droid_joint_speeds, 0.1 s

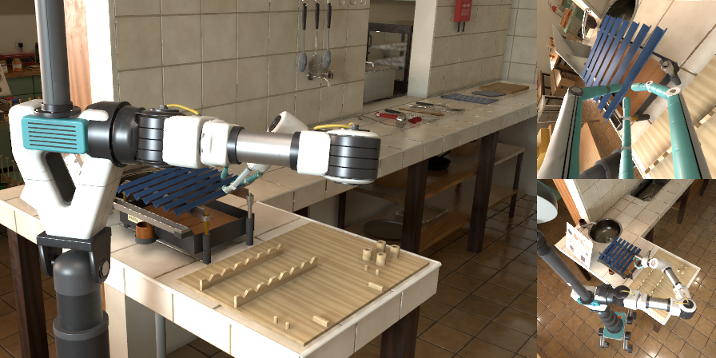R joints 80 100 -93 126 -61 37 -57, 424 -233 214, 45 63 -64, -25 -60 -76, 23, tips 0 -18 199, 15 9 199, -15 9 199. Torso joints 467. Base. Camera -1115 -669 743, 93 20 -31, 21 -98 2

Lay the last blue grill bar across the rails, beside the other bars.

[0.12, 0.01, 0.32, 0.00, 0.05, 0.32, 0.26, 0.70, 0.000, -0.048, -0.001, 0.042, 0.026, 0.000, -0.043, 0.026, -0.003, 0.000, 0.000, 0.000, 0.00]
